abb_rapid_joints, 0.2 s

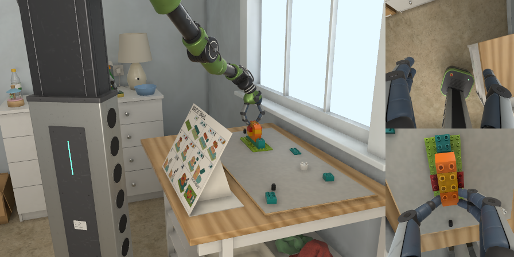R joints 20 41 29 -39 -56 -120, 620 -483 107, -18 -1 -98, -41 91 7, 25, tips 0 -21 144, 12 21 146, -12 21 146. L joints 8 -2 122 37 -104 103, 474 222 281, 19 9 -98, 19 -98 -6, 126, tips 0 75 145, 12 -74 147, -12 -74 147. Torso joints 757. Base. Camera -1126 -646 634, 92 24 -30, 24 -97 -4
T_ROB_R: MoveAbsJ [19.6,41.1,29.4,-38.6,-55.6,-119.7], vmax, fine, tool0;
T_ROB_R: g_MoveTo 25.3;
T_ROB_R: Set_thumb [0.0,-21.4,144.1];
T_ROB_R: Set_index [11.5,20.8,145.6];
T_ROB_R: Set_middle [-11.5,21.1,145.5];
T_ROB_L: MoveAbsJ [8.2,-1.7,122.1,37.3,-103.8,102.8], vmax, fine, tool0;
T_ROB_L: g_MoveTo 126.1;
T_ROB_L: Set_thumb [0.0,75.1,145.4];
T_ROB_L: Set_index [11.5,-74.1,146.5];
T_ROB_L: Set_middle [-11.5,-74.1,146.5];
Set_torso [757.4];
Set_base [0.0,0.0,0.0];

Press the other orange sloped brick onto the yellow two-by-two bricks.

T_ROB_R: MoveAbsJ [19.6,41.9,26.4,-39.2,-54.2,-118.4], vmax, fine, tool0;
T_ROB_R: g_MoveTo 10.3;
T_ROB_R: Set_thumb [0.0,0.4,136.1];
T_ROB_R: Set_index [11.5,1.3,138.1];
T_ROB_R: Set_middle [-11.5,3.7,139.2];
T_ROB_L: MoveAbsJ [8.0,-1.5,121.9,37.2,-103.8,103.0], vmax, fine, tool0;
Set_base [-0.1,-0.1,0.0];
